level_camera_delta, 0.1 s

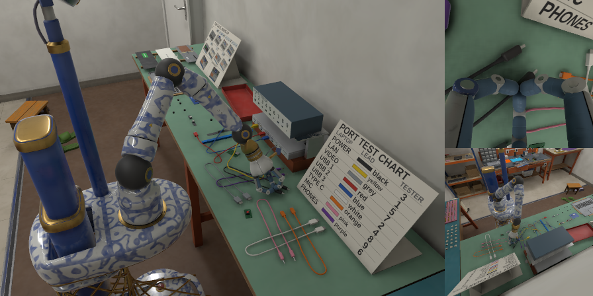R 169 905 1014, 48 84 -26, -6 -27 -96, 4, tips 0 -9 133, 9 5 130, -8 6 133. Base. Camera 1722, -2 57 82, 100 3 0

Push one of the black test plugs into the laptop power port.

R500488500500500500496t500505497i497498498m507495495
